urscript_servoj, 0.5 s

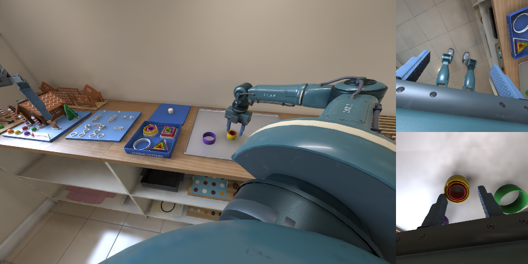R joints 67 99 -81 98 -89 76 -98, 317 -562 54, 0 0 -100, -99 -13 0, 57. L joints 122 12 -104 65 -59 98 -129, 512 57 323, 0 0 -100, 0 -100 0, 110. Torso joints 396. Base. Head -46 40. Camera 89 -61 484, 53 -55 -64, -72 -70 0
servoj([1.1644, 1.7240, -1.4102, 1.7120, -1.5454, 1.3245, -1.7121]) # right
rq_move(123) # right
servoj([2.1354, 0.2151, -1.8191, 1.1392, -1.0240, 1.7020, -2.2508]) # left
rq_move(0) # left
set_torso([0.396])
set_base([0.000, 0.000, 0.0000])
set_head([-0.7992, 0.6997])

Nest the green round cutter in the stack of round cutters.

servoj([1.1865, 2.0226, -1.5249, 2.0400, -1.5530, 1.2339, -1.6926]) # right
rq_move(102) # right
servoj([2.1356, 0.2132, -1.8189, 1.1353, -1.0236, 1.7038, -2.2524]) # left
set_base([0.000, 0.000, 0.0002])
